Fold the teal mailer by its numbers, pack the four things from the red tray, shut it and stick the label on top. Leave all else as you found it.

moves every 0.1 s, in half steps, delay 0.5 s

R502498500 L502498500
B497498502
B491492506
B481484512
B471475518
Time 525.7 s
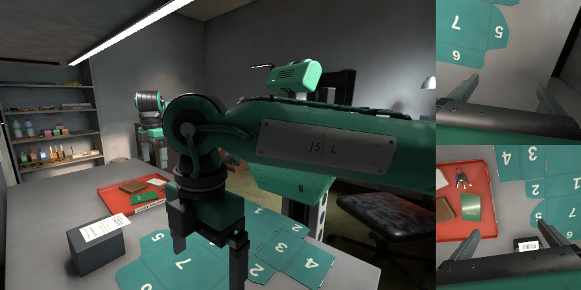C513 R443559421500600500572500431110e437518512 L494565311500600500572499431110e587523304

B463468524
L502496506 B457463528
B453459531
B450456532
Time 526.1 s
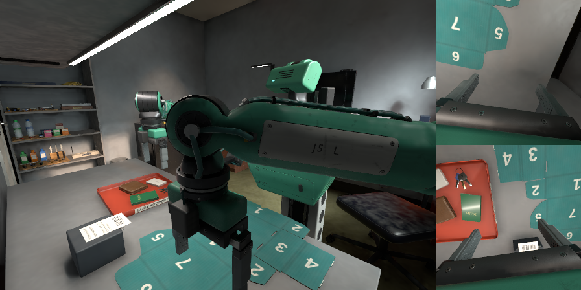C513 R444559422500600500573500432110e437518515 L497566313501600500574500432110e590523309

B450455533
B452458532
B454460531
B460465526
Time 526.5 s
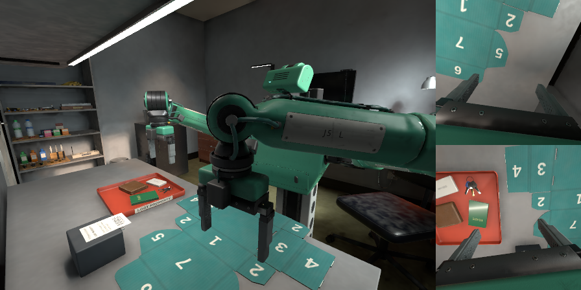C513 R448559435500600500578500438110e433518526 L509565331500600500578499438110e601523332

B466471521
B475479516
B484487511
hold
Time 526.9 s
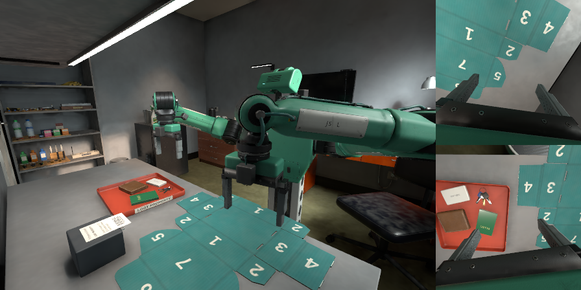C513 R450559449500600500584500445110e427518538 L521565351501600500584499446110e613524361

hold
hold
hold
hold
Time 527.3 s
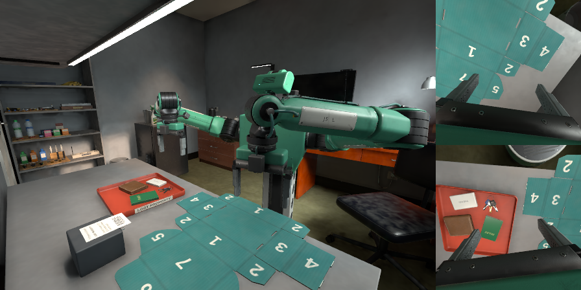C513 R451559457500600500586500449110e424518544 L526565363501600500587499450110e618524378

hold
hold
hold
hold
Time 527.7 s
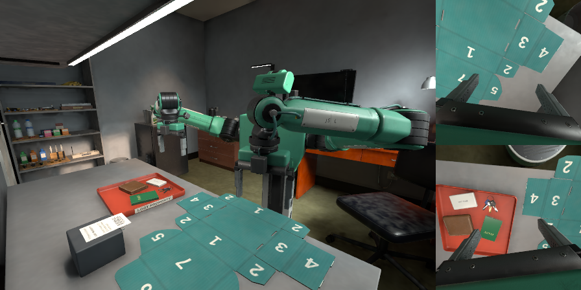C513 R451559457500600500586500450110e424518544 L527566362501600500587499450110e618524378

hold
hold
R502492502 L502492502
R502482500e500484496 L502482500e496486500
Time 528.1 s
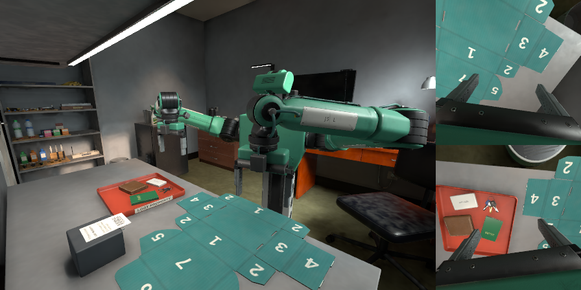C513 R451559457500600500586500450110e424518545 L527565363501600500587499450110e618523378

R502470500e500470496 L502472500e496474500
R504462502e500462496 L504462502e498464500
R504454502e500460496 L504456502e496462500
R502448502e500456494 L502446502e494458500
R502448500e500454494 L502450502e494458500
R502454502e500456496 L502454500e496458500
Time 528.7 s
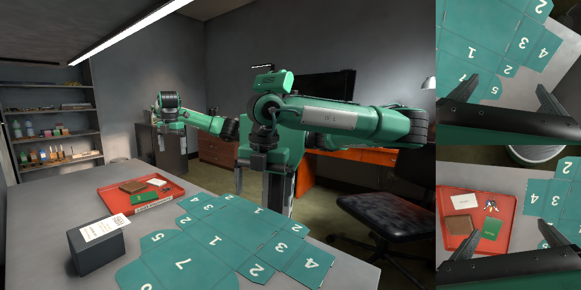C513 R451557457500600500586500450110e424515545 L527563363501600500587499450110e618520378

R502456502e500456496 L502458500e496460500
R502456502e500458496 L502456502e496460500
R504454500e500458494 L502456502e496460500
R504456500e500458494 L504456502e496460500
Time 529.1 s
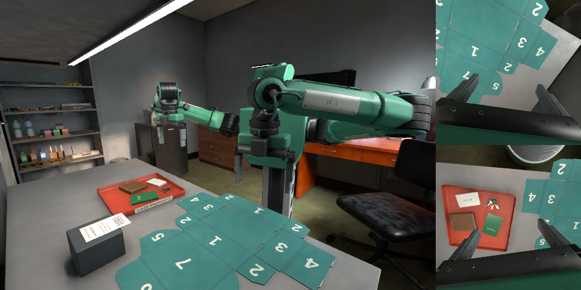C513 R451547457500600500586500450110e424507545 L527553363501600500587499450110e618512378

R504458502e500458496 L504458500e496462500
R502462502e500460496 L504460500e496464500
R502460502e500462496 L502460500e496464500
R502460500e500462494 L502460502e496464500
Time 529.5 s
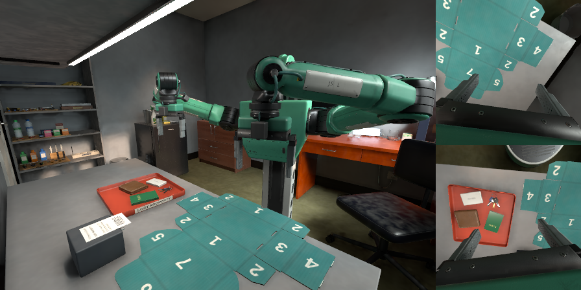C513 R451538457500600500586500450110e424498545 L527544363501600500587499450110e618503378

R502460502e500462494 L502462502e496464500
R504460502e500460496 L502460502e496464498
R504458502e500458496 L504458502e496462498
R502456500e500456494 L504456502e496460500
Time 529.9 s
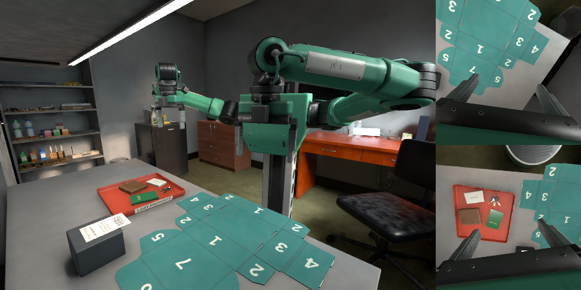C513 R451530457500600500586500450110e424489545 L527536363501600500587499450110e618494378

R502456500e500458494 L504458502e496460500
R502458502e500458494 L502458500e496462500
R504456502e500458496 L502456500e494460500
R504460502e500460496 L502460502e496462500
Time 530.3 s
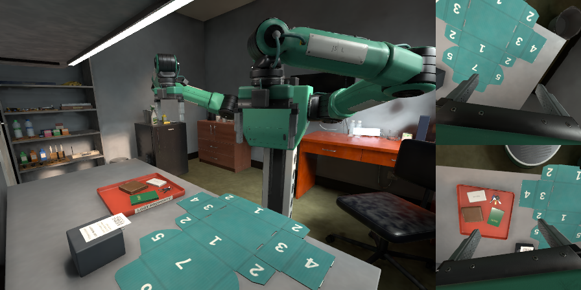C513 R451522457500600500586500450110e424481545 L527528363501600500587499450110e618486378

R504458500e500460494 L502458502e496462500
R502460502e500460494 L504460502e496464498
R502462502e498460496 L504464500e496464498
R502472502e498464496 L504474502e498470498
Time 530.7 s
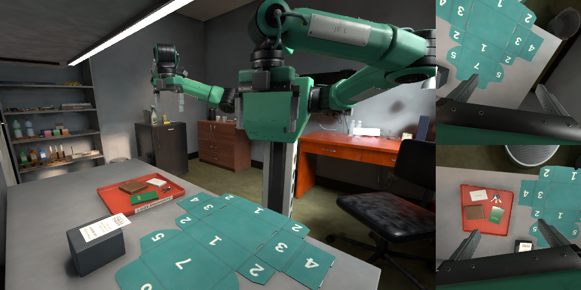C513 R451513457500600500586500450110e424473545 L527519363501600500587499450110e618477378

R504484500 L502484502e494484498
Le496496500
hold
hold
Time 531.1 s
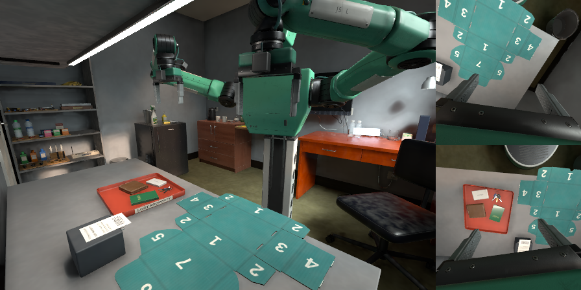C513 R451505457500600500586500450110e424464545 L527511363501600500587499450110e618469378

L504496502
hold
L516516507496504500497
L541554521488510500500
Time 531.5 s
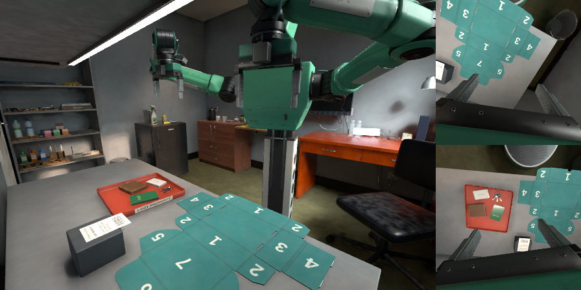C513 R451503457500600500586500450110e424462545 L527509363501600500587499450110e618467378

L563586530476520501494
L573596531462532501500e584528495
R504496502 L571596532452542502493e584528499
L565592532448546502500e574526503
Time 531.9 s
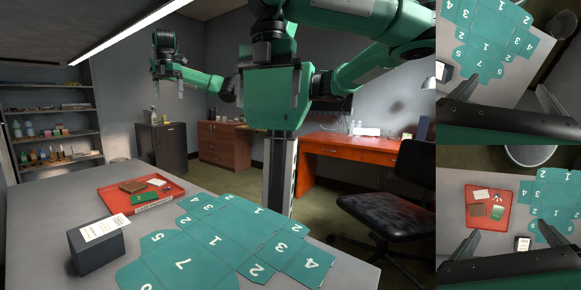C513 R451502457500600500586500450110e424462545 L527510363501600499586499449107e619467378

L563594532448546502493
L563592532448548502500
L563590532450546502494
L563590534448546502500
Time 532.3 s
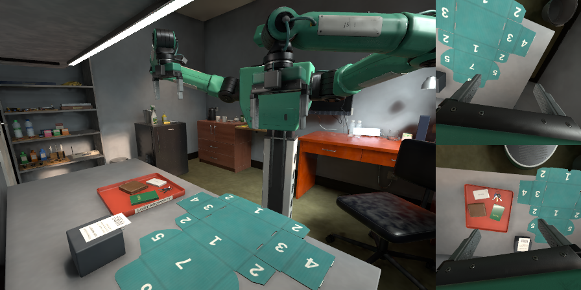C513 R451502457500600500586500450110e424462545 L539527368498598479576488437094e636473376

L561588536448546502493e562568512
Re500496496 L559584536448546504500e561572518
L557582536448544504493
L555580536450544504500e579592541
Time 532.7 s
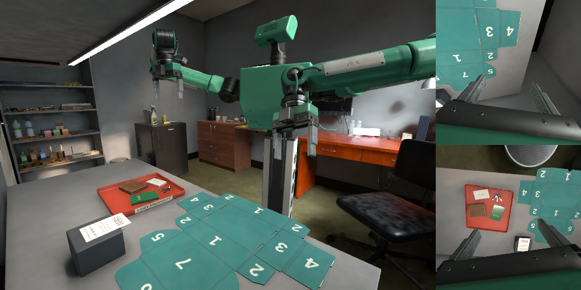C513 R451502457500600500586500450110e424462545 L552546374484584448552463423081e650482377

L553576536450542504493e590596555
L557580538448544502500e588586565
L556586542446546502494e580578569
L548590550446548502500e562576568
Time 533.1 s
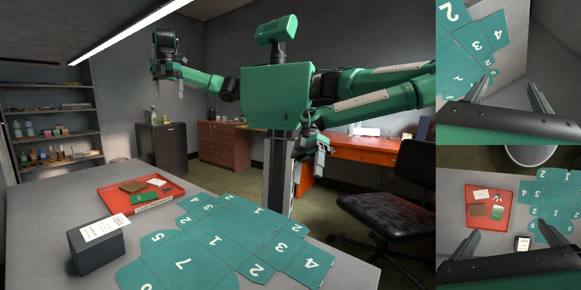C513 R451502457500600500586500450110e424462545 L565565382462561430528436429067e664497381

L532590561446546502493e534576553
L501584572446546502500e497584534
L465572579452544502497
L431556582460536501500
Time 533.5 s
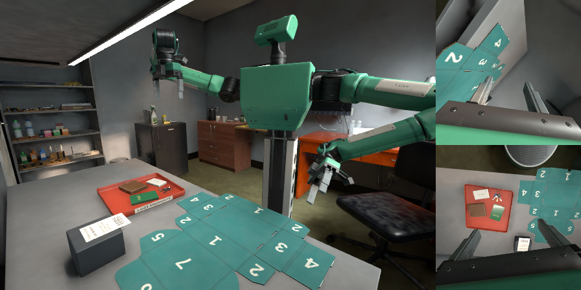C513 R451502457500600500586500450110e424462545 L576582390438535429510414449054e682515393

L409538581470526501500
L401522574484514501500e418572495
L402512563e420564499
L422504549e438548502
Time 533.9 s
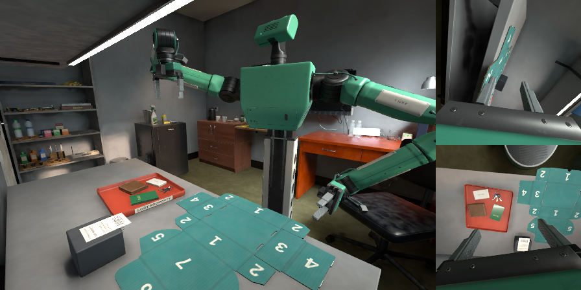C513 R452502457500600500586500450110e424462545 L581601403417509445500402482044e682532401

L447500534
L477500517
hold
hold
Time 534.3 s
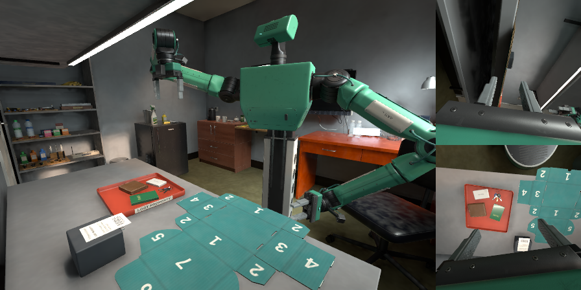C513 R451502457500600500586500450110e424462544 L562609419409500459500400501044e666548401

L502498500
hold
hold
hold
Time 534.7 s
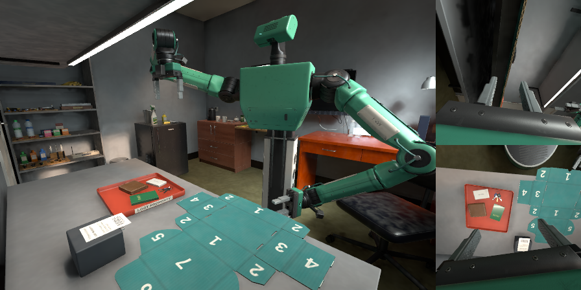C513 R451502457500600500586500450110e424462545 L553609425409500459500400500044e661553402

L502496502
hold
hold
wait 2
R508500500500502496500
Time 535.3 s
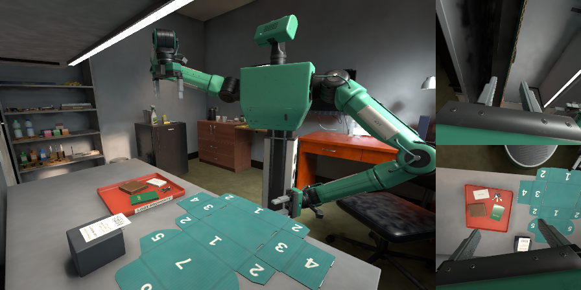C513 R451502457500600500586500450110e424462545 L553609425409500459500400500044e661552402

R516504495500504492500
R526508491500508486500
R536512487499512480500
R545512482499516472500
R553512480501520466500
R561512476503524460500
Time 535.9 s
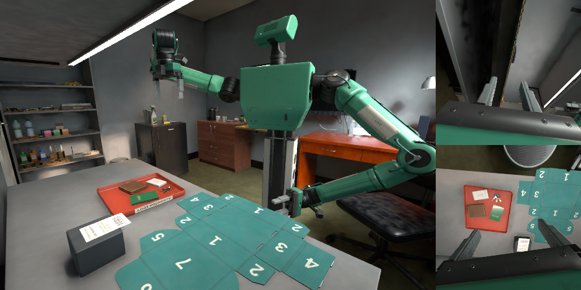C513 R453503456504600500585497448110e424462544 L553609425409500459500400500044e661552402

R569508472504530454500
R575502465508536448500
R577494461514540443500
R576488453520544439500
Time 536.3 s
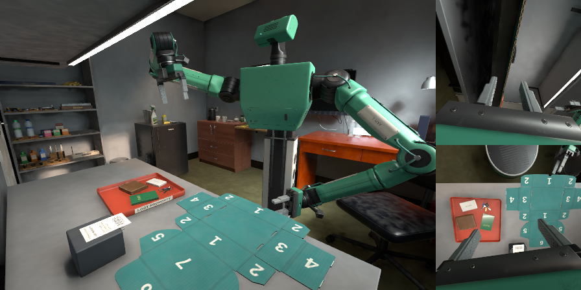C513 R461505452521598498577482439110e423464542 L553609425409500459500400500044e661552402

R572478445524550433500
R566470438531556427500
R552464430539558425500
R533464419547560420500
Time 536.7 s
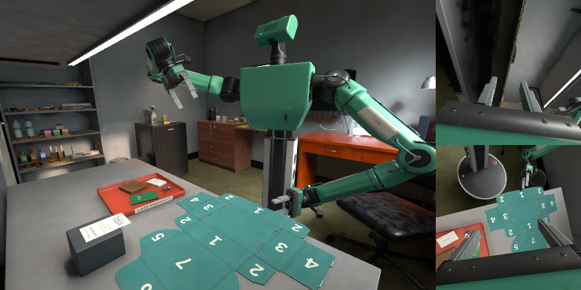C513 R477506444558581493545462419110e421469537 L553609425409500459500400500044e661552402

R513466407555562416500
R491472400563564412500
R466486393571564407500
R444506388577562403500
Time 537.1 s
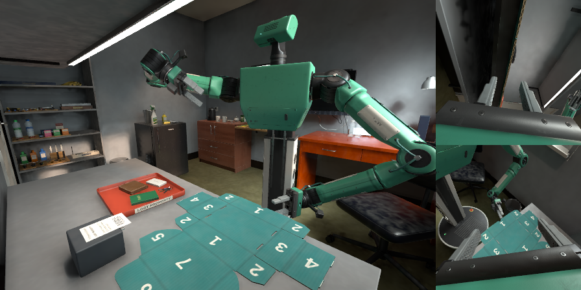C513 R488501432584551482498470405110e420476532 L553609425409500459500400500044e661552402

R424534391583560401500
R408566397586560397500
R397598408588558395500
R391630424590556393500
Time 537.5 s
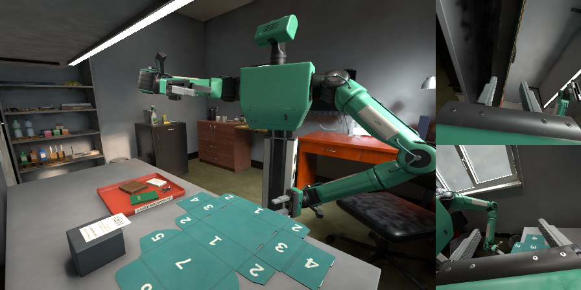C513 R485496408587504450452538421110e419485527 L553609425409500459500400500044e661552402

R396660444592556391500
R407680465590556391500
R421690487588556393500
R440686508586554397500
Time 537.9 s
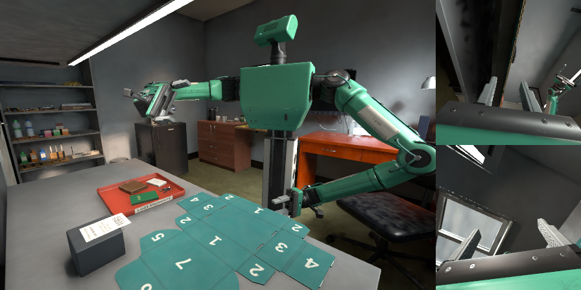C513 R468508390560490420477593472110e420498524 L553609425409500459500400500044e661552402

R461678525585552401500e514548490
R483658537581548407500e514546490
R508636546577544411500e515546483
R528608549573538415500e513536484
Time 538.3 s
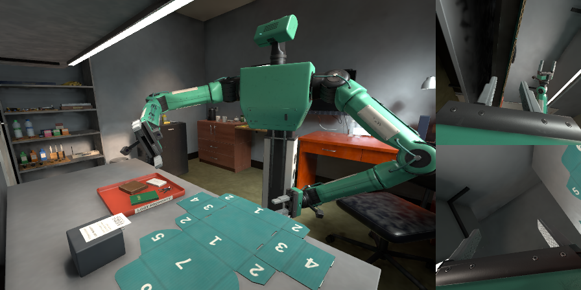C513 R448544381525515404553580526110e422512523 L553609425409500459500400500044e661552402

R544582550571532421500e513528484
R558556552567526426500e513526480
R568532552564520428500e513526482
R570512550556514434500e513524482
